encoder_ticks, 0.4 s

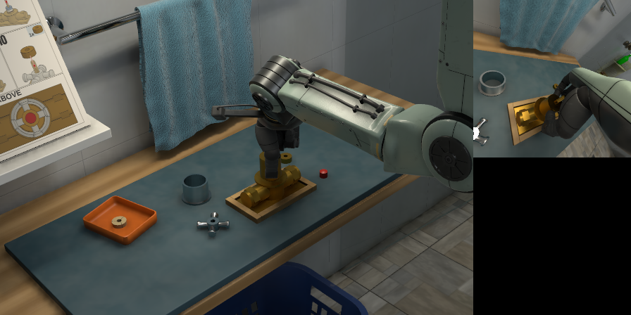R joints 19 -10 101 -29 -66 53, 442 -202 86, 1 0 -100, 41 -91 0, 19, tips 21 30 129, 23 82 131, 8 54 76, -13 52 68. Torso joints 786. Camera -98 792 814, 45 -72 -53, -87 -50 -6
2259,1935,3194,1724,1294,2653,19,21,30,129,23,82,131,8,54,76,-13,52,68,786

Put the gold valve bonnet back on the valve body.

2182,2029,3102,1630,1043,3025,4,23,43,124,25,67,124,8,54,76,-13,52,68,786
